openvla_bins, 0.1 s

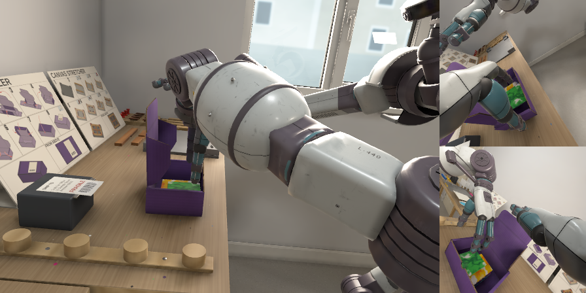R -81 -82 887, -49 87 -7, -62 -40 -68, 35, tips 73 128 92, 38 178 119, 6 190 125. L -57 45 774, -11 95 29, 6 29 -95, 108, tips 22 6 153, 30 -122 155, 6 -122 154. Base. Camera 1227, 10 -95 -28

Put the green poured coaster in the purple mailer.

128 128 128 128 128 128 76 128 128 128 128 128 128 128 128 128 128 128 128 128 128 128 231 128 128 128 128 128 128 128 128 128 128 128 128
